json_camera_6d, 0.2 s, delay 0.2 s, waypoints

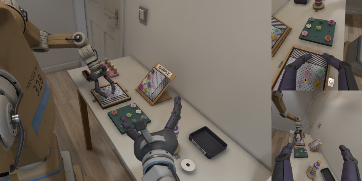R 36 51 510, -4 -54 84, 92 -34 -18, 126, tips 0 -74 146, 0 74 147. L -139 16 1051, 46 88 13, -65 44 -62, 30, tips 0 24 146, 0 -22 147. Base. Camera 718, 5 -80 -60
{"right": {"position": [0.036, 0.051, 0.510], "rotation": [-0.389, -0.766, -0.512, 0.921, -0.345, -0.183], "gripper": 0.126, "thumb": [0.000, -0.074, 0.146], "index": [0.000, 0.074, 0.147]}, "left": {"position": [-0.139, 0.016, 1.051], "rotation": [0.604, -0.201, -0.771, -0.650, 0.436, -0.622], "gripper": 0.030, "thumb": [0.000, 0.024, 0.146], "index": [0.000, -0.022, 0.147]}, "base": [0.000, 0.000, 0.000]}

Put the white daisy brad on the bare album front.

{"right": {"position": [0.037, 0.052, 0.510], "rotation": [-0.390, -0.765, -0.512, 0.920, -0.345, -0.184], "gripper": 0.126, "thumb": [0.000, -0.074, 0.146], "index": [0.000, 0.074, 0.147]}, "left": {"position": [-0.048, 0.048, 1.016], "rotation": [0.627, -0.242, -0.741, -0.597, 0.462, -0.656], "gripper": 0.035, "thumb": [0.000, 0.026, 0.147], "index": [0.000, -0.026, 0.147]}, "base": [0.000, 0.000, 0.000]}
